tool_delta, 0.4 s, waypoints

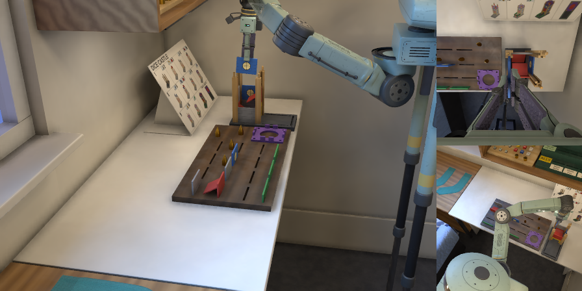R 92 488 1785, -7 100 2, 23 0 97, 4. Base. Camera 770, -1 43 90, 100 3 0

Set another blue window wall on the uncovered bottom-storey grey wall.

R497500569501492499496 B500500500
